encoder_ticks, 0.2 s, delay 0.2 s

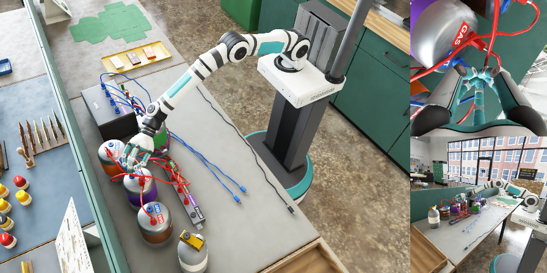R joints -2 66 57 -87 -30 94, 941 158 224, 72 52 -45, 58 -10 81, 9, tips 0 -8 144, 6 1 142, 9 11 147, -7 13 146, -11 3 143. Torso joints 747. Base. Camera 1008 910 1285, -30 -56 -78, -88 47 0
2025,2796,2698,1060,1707,3122,9,0,-8,144,6,1,142,9,11,147,-7,13,146,-11,3,143,747,0,0,2048

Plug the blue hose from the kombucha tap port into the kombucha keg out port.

2026,2777,2722,1055,1707,3126,34,0,-24,147,23,-8,147,14,21,146,-15,20,147,-25,-9,147,747,0,0,2048
